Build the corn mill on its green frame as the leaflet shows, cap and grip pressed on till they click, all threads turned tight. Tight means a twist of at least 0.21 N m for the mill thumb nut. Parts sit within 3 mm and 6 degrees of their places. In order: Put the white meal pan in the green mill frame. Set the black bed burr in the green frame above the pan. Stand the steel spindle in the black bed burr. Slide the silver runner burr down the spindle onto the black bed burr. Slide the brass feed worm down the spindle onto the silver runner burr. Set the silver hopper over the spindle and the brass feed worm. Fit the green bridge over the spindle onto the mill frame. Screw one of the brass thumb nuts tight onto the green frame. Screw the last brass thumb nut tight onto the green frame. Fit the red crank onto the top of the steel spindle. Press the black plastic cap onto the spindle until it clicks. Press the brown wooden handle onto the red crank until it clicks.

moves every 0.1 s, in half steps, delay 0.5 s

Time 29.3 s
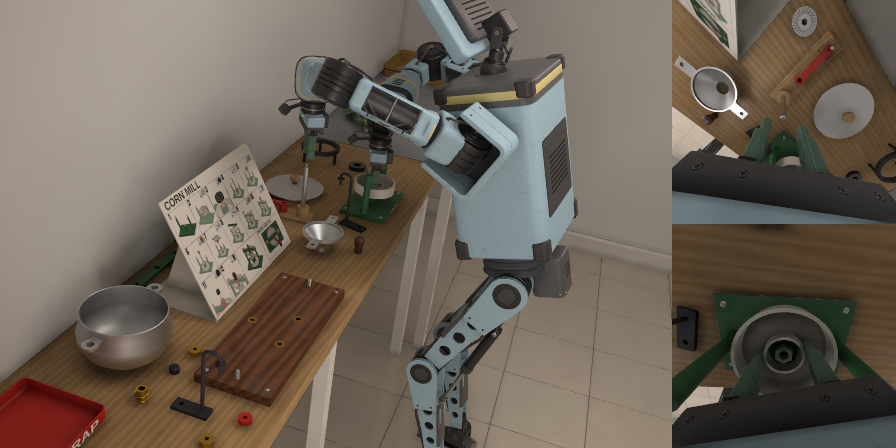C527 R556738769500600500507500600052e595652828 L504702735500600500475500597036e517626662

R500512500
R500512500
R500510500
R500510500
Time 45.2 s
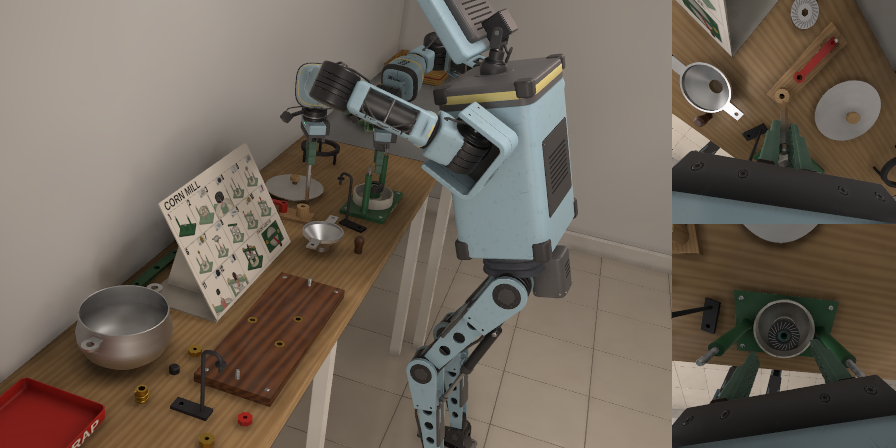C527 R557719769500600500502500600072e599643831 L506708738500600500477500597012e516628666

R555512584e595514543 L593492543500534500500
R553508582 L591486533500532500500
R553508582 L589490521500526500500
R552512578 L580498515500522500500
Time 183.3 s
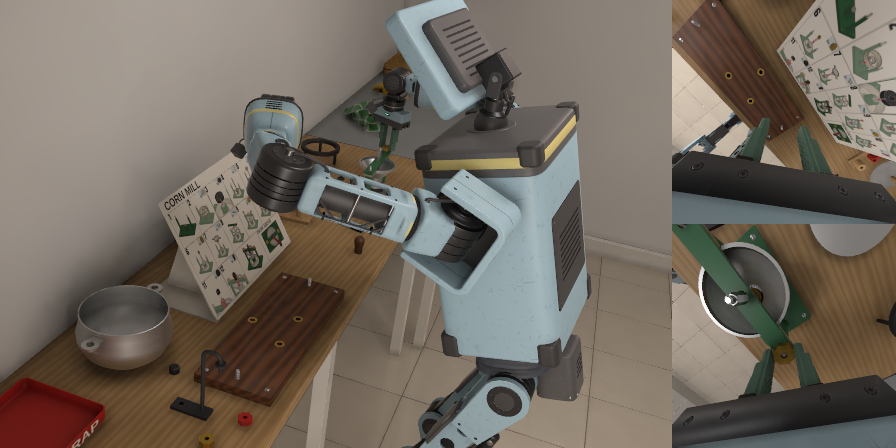C527 R566714789500600501434499575028e630657747 L485686620499600501463499593040e493633543

R498502498496610501500
R498502498496606501500
R498502498498580500500
R498500498498552500500
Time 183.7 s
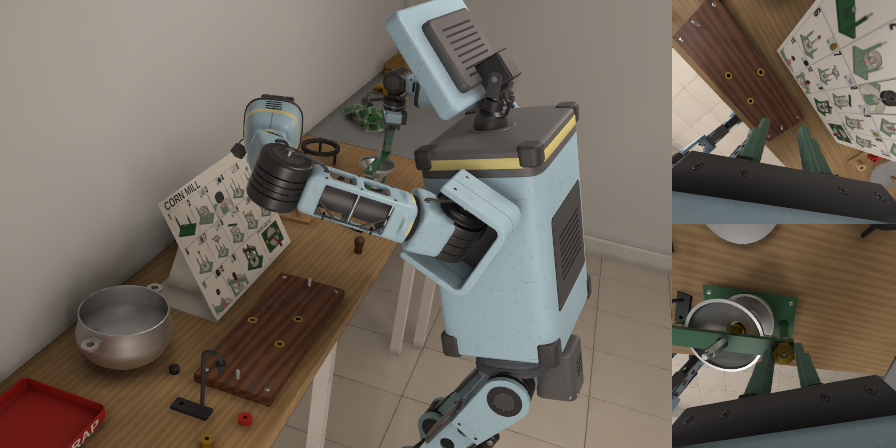C527 R566714789500600501510499599028e631657747 L485686620499600501463499593040e493633543

R498500498498540500500
R498500498498536500500
R498500498498536502500
R498500498498542502500e498494502
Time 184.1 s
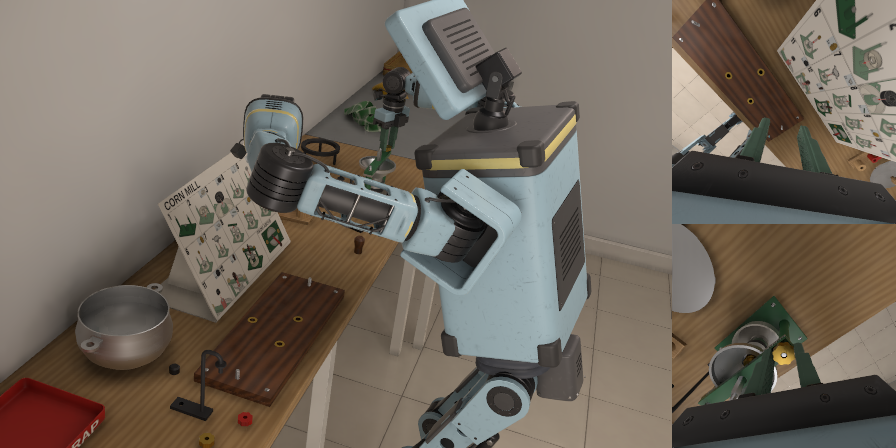C527 R566714789500600501577500564028e630657747 L484686620499600501463499593040e493633543

R498502498498566500500
R498502498498594500500
R498502498498606500500
R498502498498608500500
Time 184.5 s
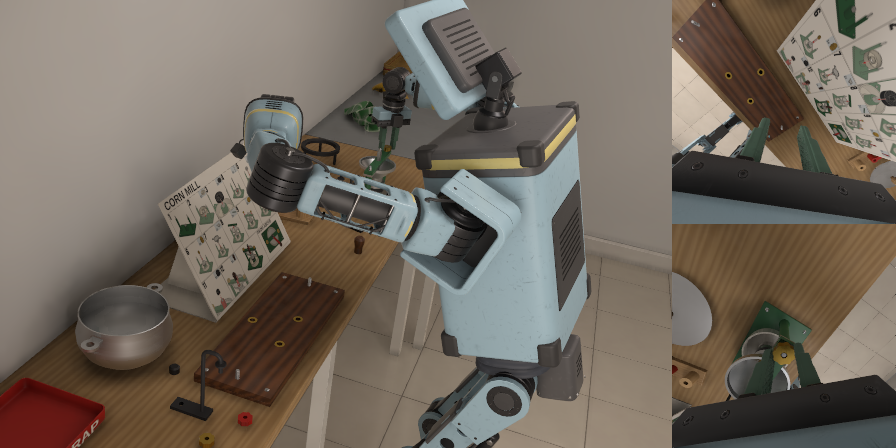C527 R566714789500600500593500537028e630658747 L484686620499600501463499593040e493633543

R498502498498610500500e500496500
R498502498498612500500
R498502498498610500500
R498502498498610500500
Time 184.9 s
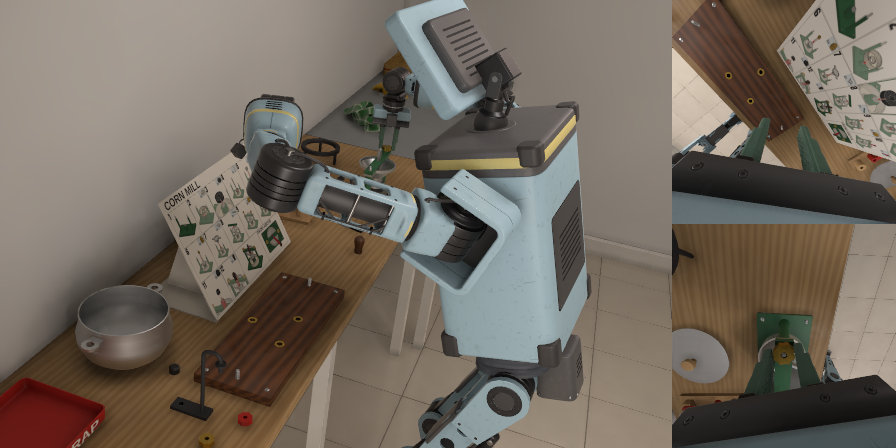C527 R566714789500600500598500482028e630657747 L485686620499600501463499593040e493633543

R498502498498610500500
R498502498498602500500e498496500
R498502498498566500500
hold
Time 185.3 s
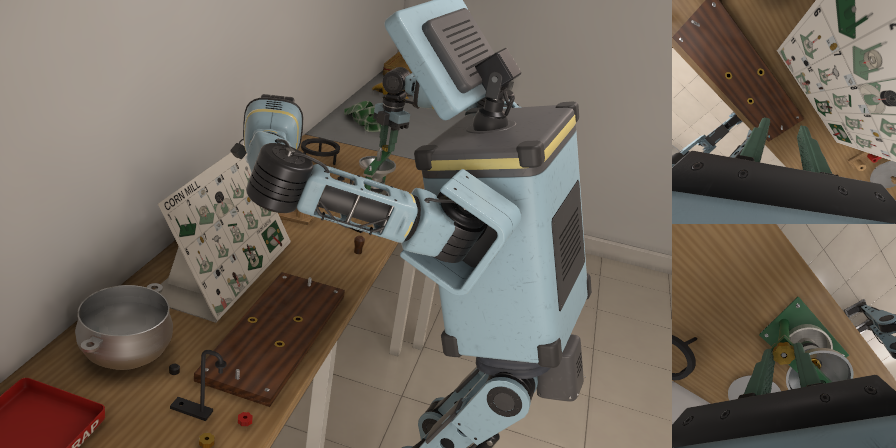C527 R565714789500600501554500416028e630657747 L485686620499600501463499593040e493633543

hold
hold
R500500500500500500500
hold
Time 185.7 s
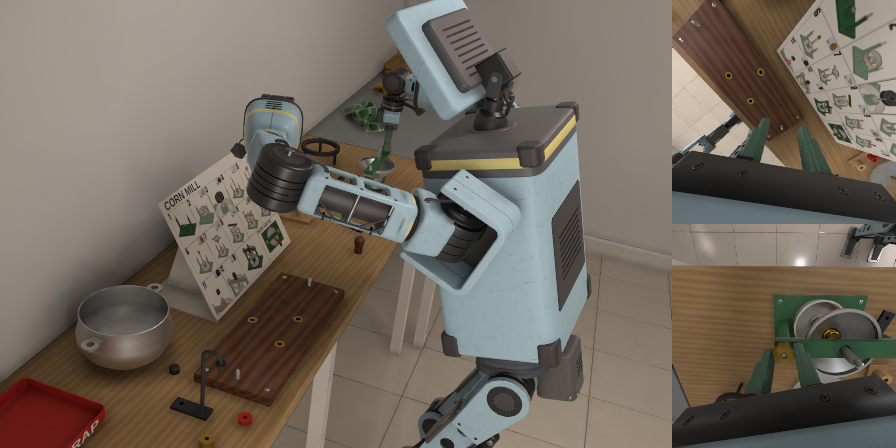C527 R565714789500600501482501402028e630657747 L485686620499600501463499593040e493633543

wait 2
R498500498498456502510
R498500498498412502509
R498502498500394500500
R500502498500394500500
R498502498500394500500e498496500
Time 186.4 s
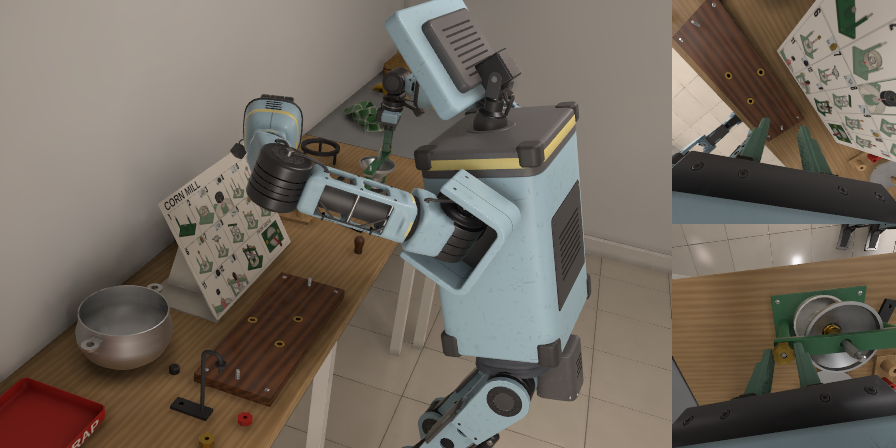C527 R565714789500600501477501403028e630657747 L484686620499600501463499593040e493633543

R500500500500396502500
R500498502502394502500
R502500502502396500500
R502502500502396500500
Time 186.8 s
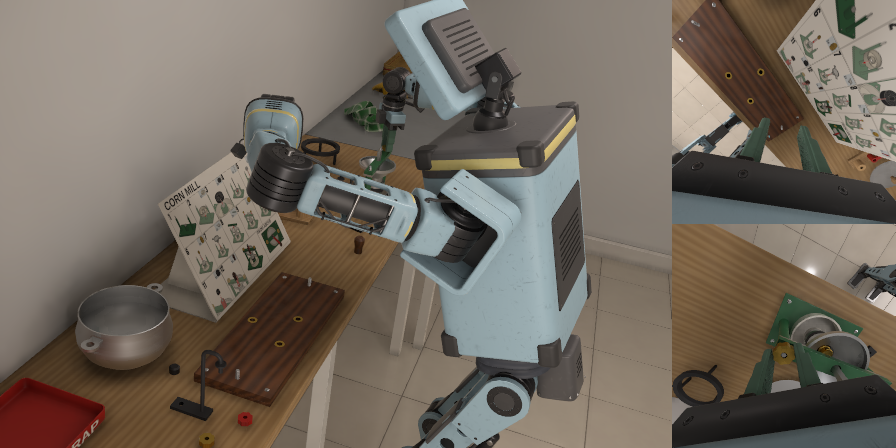C527 R565714789500600500537500407035e630658747 L485686620499600501463499593040e493633543

R500500500500394500500e502494498
R500498500500394500500
R498498500502394502500
R500504500502396500500
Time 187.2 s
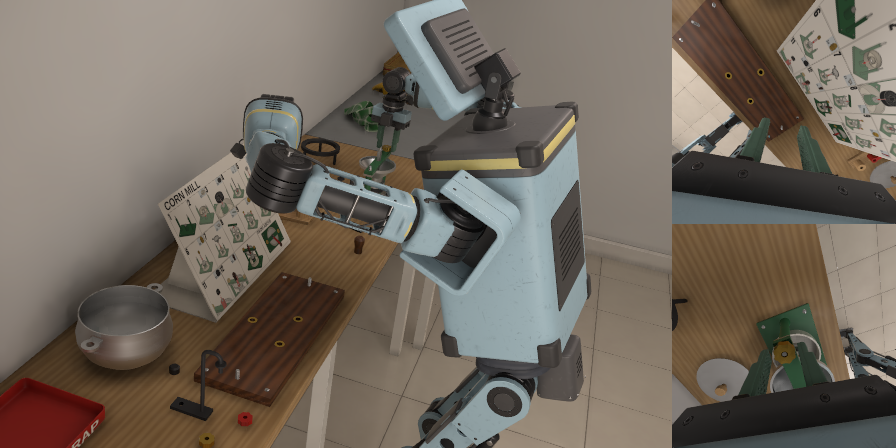C527 R565714789499600500588501452037e630657747 L484686620499600501463499593040e493633543

R500500500502396500500
R500500500500396500500e500496500
R500500500500396500500
R500498500502394502500
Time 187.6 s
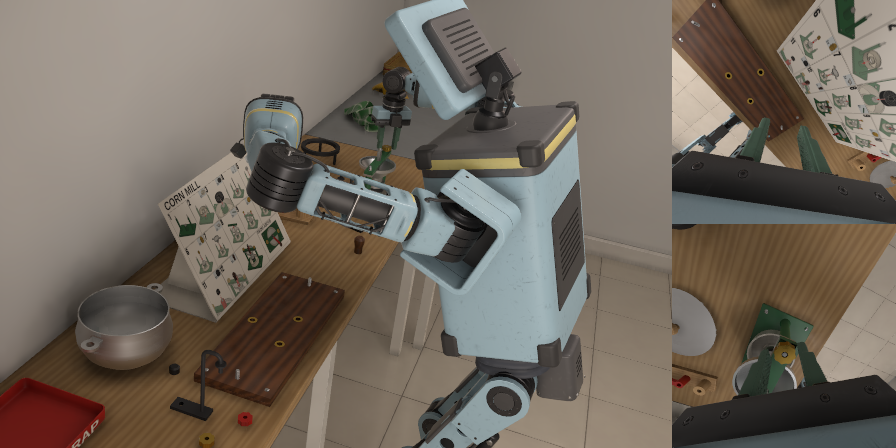C527 R565714789500600500593500538037e630657747 L484686620499600501463499593040e493633543

R500498500502394502500
R502502500502396500500e500496500
R500502500502396500500
R498500500502396500500
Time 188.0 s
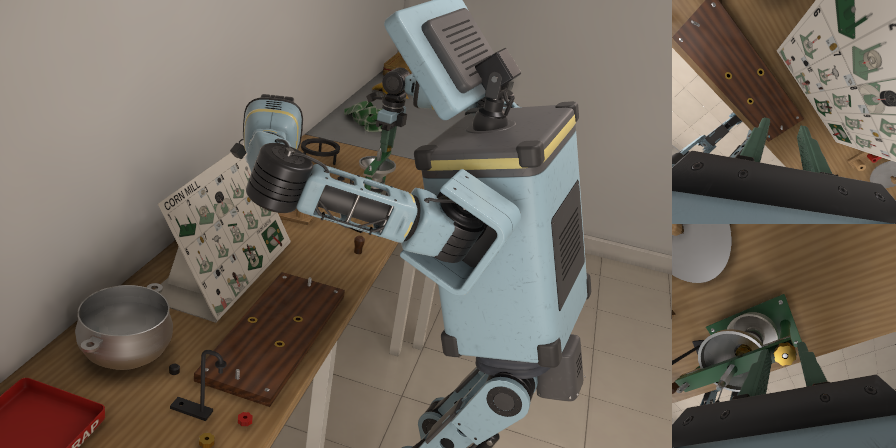C527 R565714789500600500539500592037e630657747 L484686620499600501463499593040e493633543

R500500500500394500500
R500500500500394500500
R500500500502404500500e500496500
R500500500502438502500
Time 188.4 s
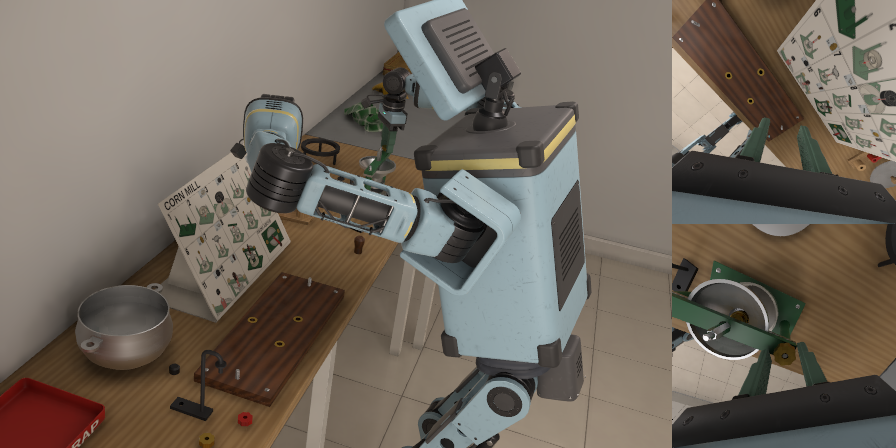C527 R565714789500600500463500593037e630657747 L484686620499600501463499593040e493633543

R500498500500476502500
hold
hold
R500502500500540500485
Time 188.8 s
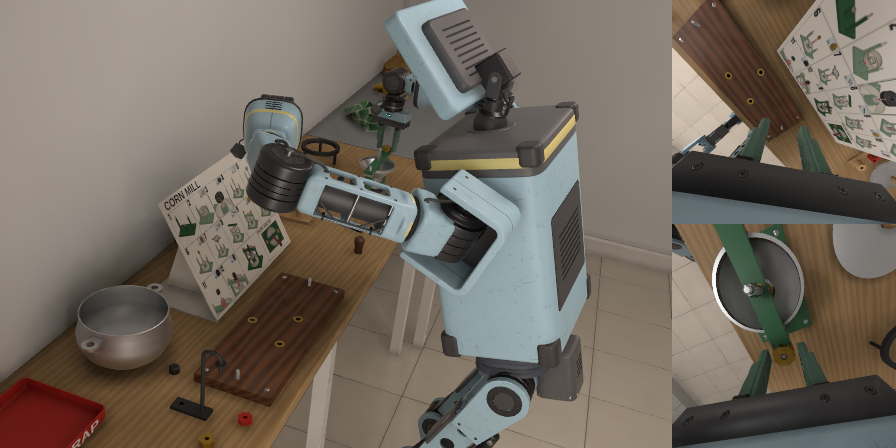C527 R565714789500600500408500540037e630658747 L484686620499600501463499593040e493633543

R500502500500580498500
R500500502498594498500
R500500500498592500500e500496500
R500500500498594500500
